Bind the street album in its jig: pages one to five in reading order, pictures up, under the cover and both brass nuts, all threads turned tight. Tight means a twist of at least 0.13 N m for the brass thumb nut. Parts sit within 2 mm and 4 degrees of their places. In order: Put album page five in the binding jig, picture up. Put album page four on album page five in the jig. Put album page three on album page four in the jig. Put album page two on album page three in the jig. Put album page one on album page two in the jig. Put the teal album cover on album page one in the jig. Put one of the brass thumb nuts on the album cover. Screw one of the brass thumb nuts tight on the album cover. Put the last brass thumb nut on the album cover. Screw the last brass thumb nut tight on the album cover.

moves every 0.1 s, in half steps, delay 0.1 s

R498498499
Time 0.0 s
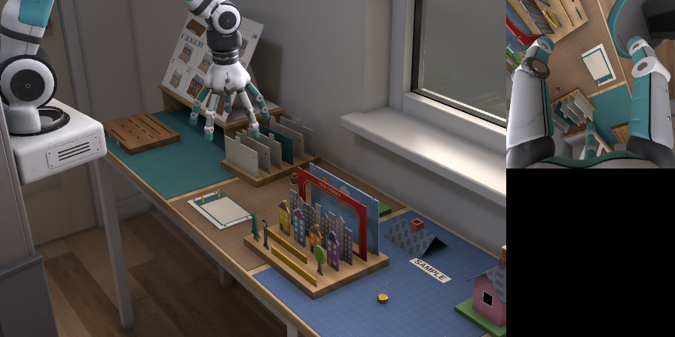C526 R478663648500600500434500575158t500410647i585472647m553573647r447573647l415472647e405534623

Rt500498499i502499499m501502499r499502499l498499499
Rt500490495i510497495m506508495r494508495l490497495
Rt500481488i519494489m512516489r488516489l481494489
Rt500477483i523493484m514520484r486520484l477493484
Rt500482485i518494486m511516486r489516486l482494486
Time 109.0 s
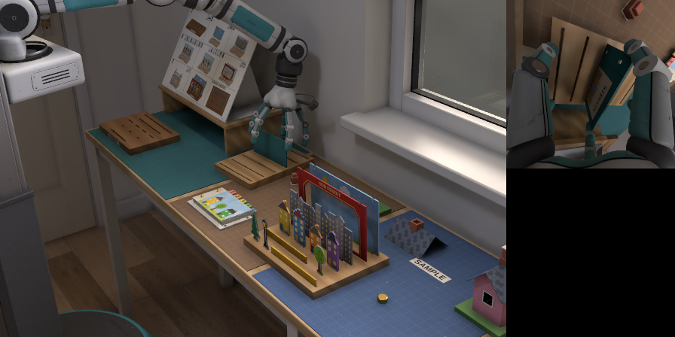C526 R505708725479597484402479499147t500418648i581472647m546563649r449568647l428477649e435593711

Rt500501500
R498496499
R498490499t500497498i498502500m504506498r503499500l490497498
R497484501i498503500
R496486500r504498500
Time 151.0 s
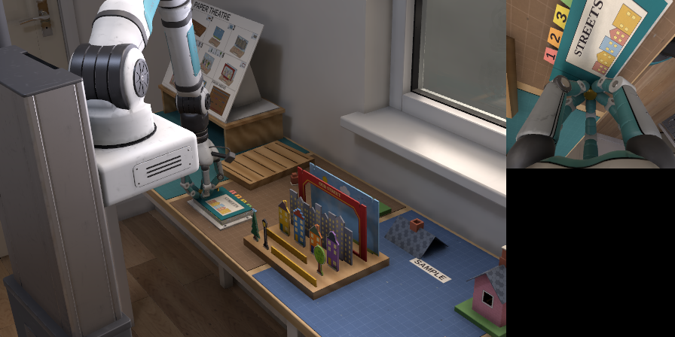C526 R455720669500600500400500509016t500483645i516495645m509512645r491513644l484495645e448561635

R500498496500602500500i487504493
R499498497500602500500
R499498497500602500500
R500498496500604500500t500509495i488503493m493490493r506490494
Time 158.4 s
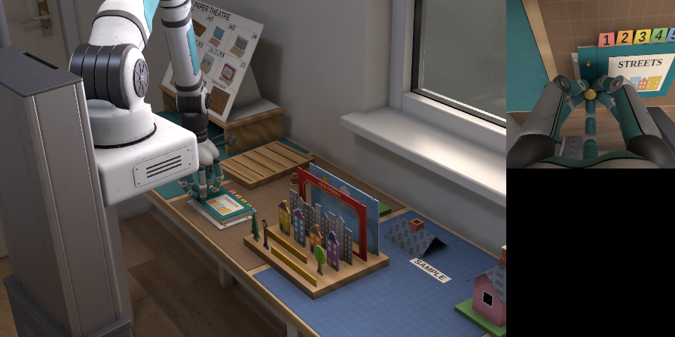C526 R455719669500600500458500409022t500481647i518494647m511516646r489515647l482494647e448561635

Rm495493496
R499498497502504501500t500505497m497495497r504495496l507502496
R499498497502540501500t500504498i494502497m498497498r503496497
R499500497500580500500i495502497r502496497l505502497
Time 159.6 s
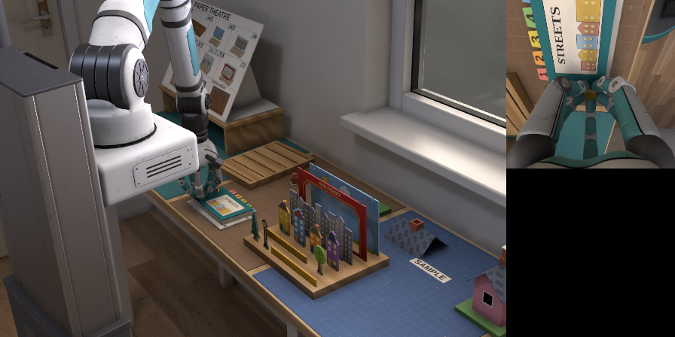C526 R455720669500600500409500541017t500483646i516495646m510513645r491513645l484495646e448561635

R499498497500604500500
R499498497500602500500
R500498496502602501500
R500498496502602501500
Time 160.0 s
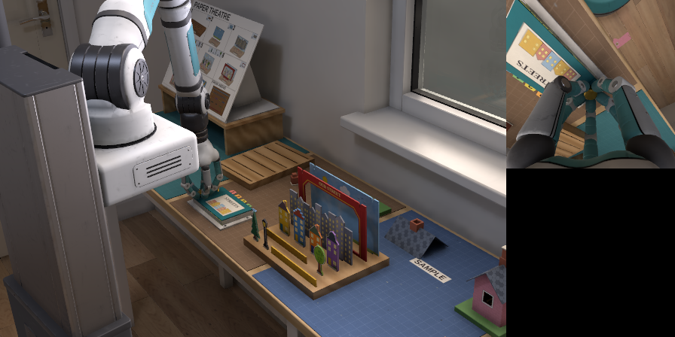C526 R455720669500600500465500594017t500483646i516495646m510513645r491513646l484495646e448561635

R499498497500602500500
R499498497500602500500t500505498r503492496l508502496
R499498497500602500500
R499498497500602500500
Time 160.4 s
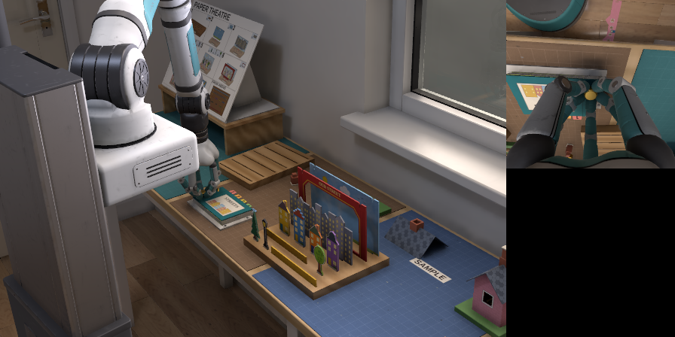C526 R455720669500600500549500587017t500484646i516495646m510514645r490514646l484495646e448561635

R499498497502602501500t500503498i494502497m497496497r502494497l506502497
R499498497502602501500
R499498497500602500500
R499498497500602500500t500504498i493502496m496494497r503493496l507501496
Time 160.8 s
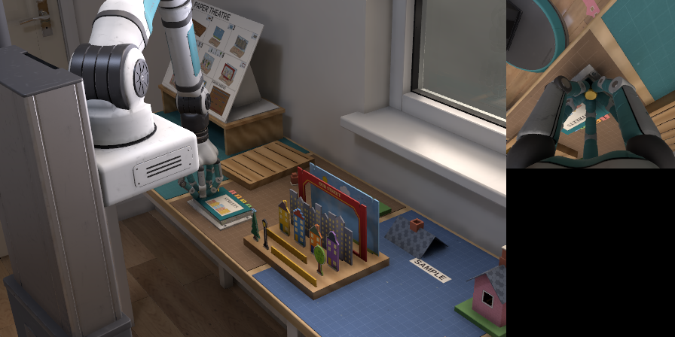C526 R455720669500600500596500528018t500483646i516495646m510514645r490514646l484496646e448561635

R499498497500602500500t500506497i491503495m495493496r504491495l509502495
R499498497500602500500
R499498497501602498500l509502495
R499498497501604498500t500503499i495504497m496496498r502494497l506501498
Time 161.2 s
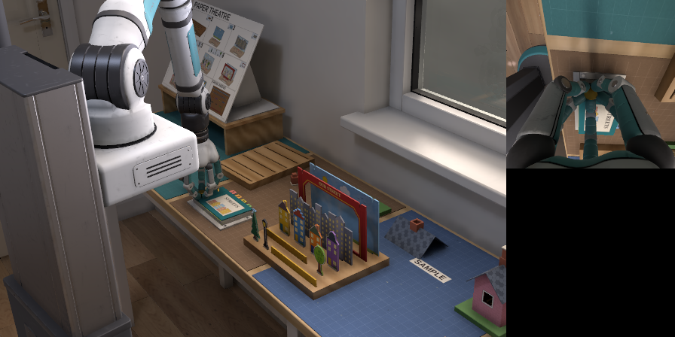C526 R455720669500600500588500452017t500484646i516494645m510513645r491513645l484495646e448561635

R499498497500604500500t500504498i494504496m496495497r502493496l507501497
R499498497500602500500t500505497i492505495m495493495r503491495l508502496
R499498497500602500500t500506497
R499498497500594500500t500504498i494503497m496495497r502494497l506501497
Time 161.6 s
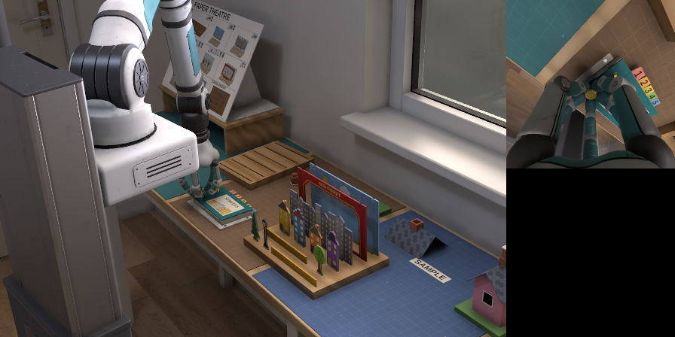C526 R455720669500600499528500404017t500483646i516494645m510513645r490513645l484495646e448561635

R499496497501558498500t500501499i498501499m499499499r501498499l502500499
R499496497501520498500t500499500i501500500m500501500r500501500l499500500
Rm501501500r499501500l499500500
Rt500499500i501500500m501501500r499501500l499500500
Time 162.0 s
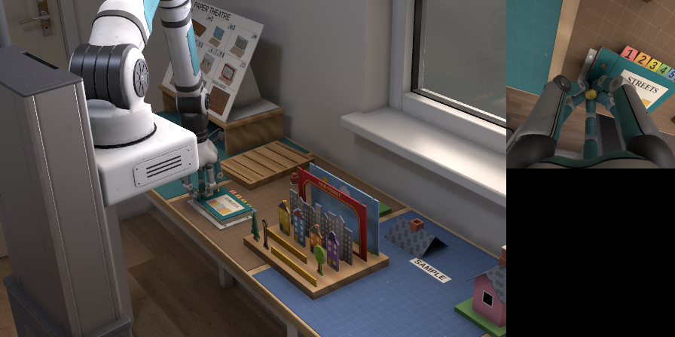C526 R455720669500600500503500400020t500482646i518493646m511515645r490515646l483495646e448561635

Rt500499500i501500500m501501500r499501500l499500500
Rt500497500i503499500m502503500r498502500l497499500
Rt500496500i504499500r498503500l496499500
Rt500496500r497503500l496498500
Rm501502501r498503500l497498500
R499498497500494500500i502500501m501502502r498502501l498499501
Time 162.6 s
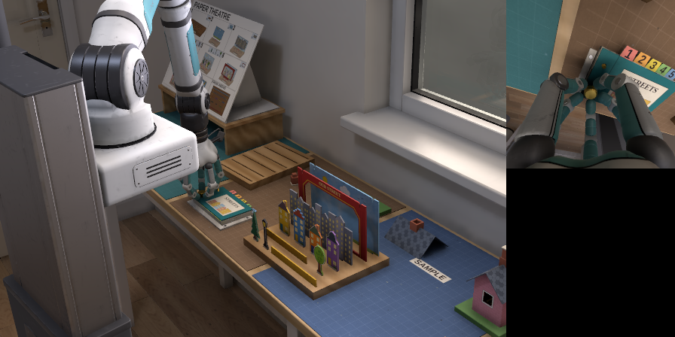C526 R455720669500600500503500400027t500477646i521492646m513517645r488517646l479494646e448561635

R499496497500458500500t500499500m501502501r499502501
R501496498500418500500
R501498498500402500500l499500500
R499498497502398501500
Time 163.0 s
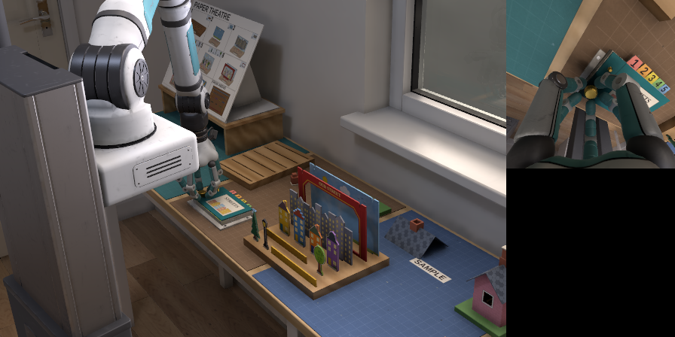C526 R455719669500600500543499410032t500476646i523492647m514519646r486520646l477493647e448561635

R499498497502398501500
R499498497500398500500
R499498497500398500500
R499498497500398500500
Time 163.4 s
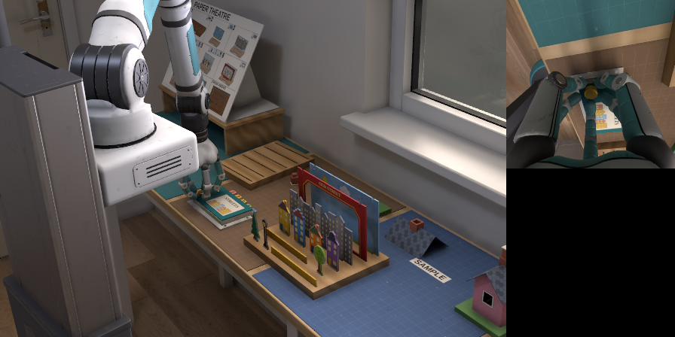C526 R455719669500600500594500466032t500476646i523492647m514519646r486520646l477493647e448561635

R501498498500398500500
R501498498500398500500
R499498497500398500500
R499498497500398500500
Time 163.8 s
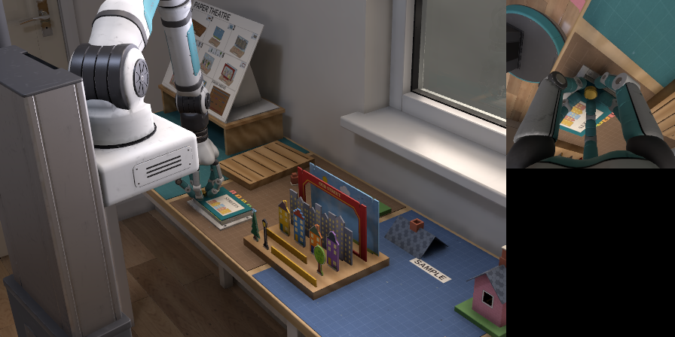C526 R455719669500600500591500542032t500476646i523492647m514519646r486520646l477493647e448561635

R499498497500398500500
R499498497500398500500
R499498497500398500500
R499498497500398500500
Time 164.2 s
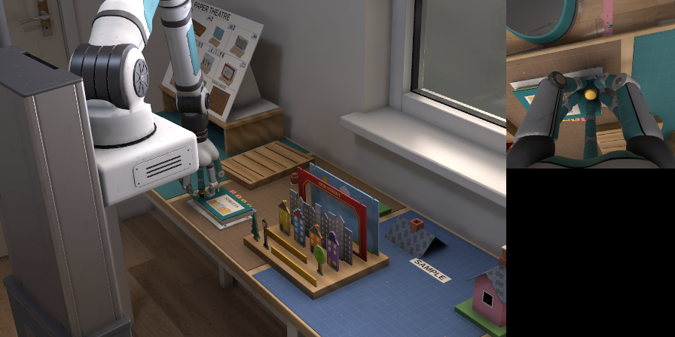C526 R455719669500600500535500594032t500476646i523492647m514519646r486520646l477493647e448561635

R501498498500398500500
R501498498500398500500
R499498497500398500500
R499498497500398500500
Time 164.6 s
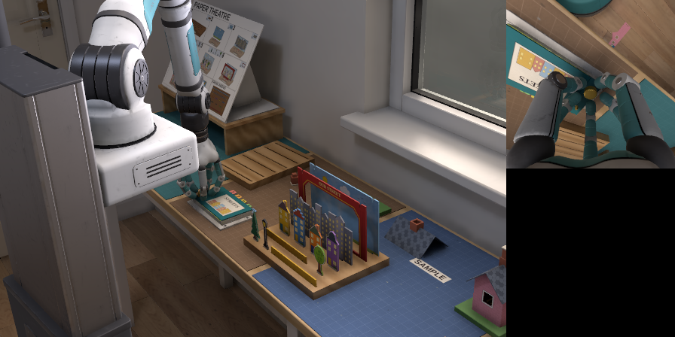C526 R455719669500600500468500595032t500476646i523492647m514519646r486520646l477493647e448561635

R499498497500398500500
R499498497500398500500
R499498497502398501500
R501496498502398501500
